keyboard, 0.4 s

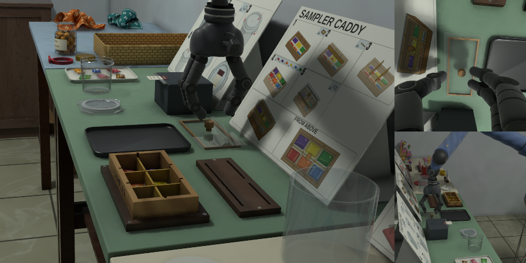R 51 329 1120, 0 100 0, -94 0 -33, 45, tips 0 -40 177, 15 28 178, -15 28 179. Camera 390, 2 32 95, 100 -6 0

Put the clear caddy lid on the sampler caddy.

> f1 w1 x15 thumb 0 5 -1 index 0 -4 -1 middle 0 -4 -1
